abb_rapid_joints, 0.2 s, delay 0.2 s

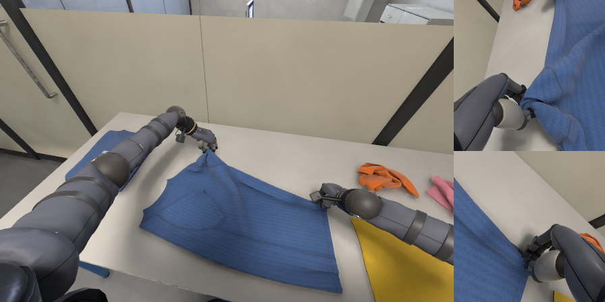R joints 55 58 -83 109 -151 57 -111, 528 -246 851, 0 0 -100, 100 1 0, 0, tips 15 46 121, 21 58 126, 4 56 125, -12 51 122, -28 53 109. L joints 61 26 -53 43 90 -70 -69, 668 219 873, -1 1 -100, -32 95 1, 0, tips 14 -45 123, 22 -58 126, 4 -56 126, -13 -50 122, -28 -52 110. Torso joints 743. Base. Head 12 45. Camera 135 19 1456, 69 15 -71, 21 -98 0
T_ROB_R: MoveAbsJ [55.2,57.6,-82.9,109.4,-150.9,56.7,-111.5], vmax, fine, tool0;
T_ROB_R: g_MoveTo 0.0;
T_ROB_R: Set_thumb [15.1,45.6,121.3];
T_ROB_R: Set_index [21.2,57.6,125.8];
T_ROB_R: Set_middle [4.2,55.9,124.9];
T_ROB_R: Set_ring [-12.3,50.9,122.1];
T_ROB_R: Set_little [-27.9,53.0,109.2];
T_ROB_L: MoveAbsJ [60.9,26.2,-52.7,43.4,89.6,-70.3,-68.7], vmax, fine, tool0;
T_ROB_L: g_MoveTo 0.0;
T_ROB_L: Set_thumb [14.5,-44.6,122.7];
T_ROB_L: Set_index [22.3,-58.0,126.1];
T_ROB_L: Set_middle [4.4,-55.7,125.6];
T_ROB_L: Set_ring [-12.8,-50.2,122.0];
T_ROB_L: Set_little [-27.8,-51.8,109.6];
Set_torso [742.9];
Set_base [0.0,0.0,0.0];
Set_head [12.0,44.9];

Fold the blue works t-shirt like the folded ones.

T_ROB_R: MoveAbsJ [54.9,58.1,-82.9,110.1,-151.4,56.6,-111.1], vmax, fine, tool0;
T_ROB_R: Set_thumb [18.9,68.2,109.4];
T_ROB_R: Set_index [20.0,38.7,117.9];
T_ROB_R: Set_middle [4.3,48.3,121.4];
T_ROB_R: Set_ring [-12.3,51.7,122.0];
T_ROB_R: Set_little [-27.8,53.4,109.2];
T_ROB_L: MoveAbsJ [61.5,27.9,-52.5,47.8,89.5,-71.3,-65.6], vmax, fine, tool0;
T_ROB_L: Set_thumb [18.7,-69.7,108.5];
T_ROB_L: Set_index [19.3,-37.9,118.0];
T_ROB_L: Set_middle [4.4,-45.7,120.7];
T_ROB_L: Set_ring [-12.8,-49.2,122.0];
T_ROB_L: Set_little [-27.7,-51.8,109.6];
Set_torso [743.8];
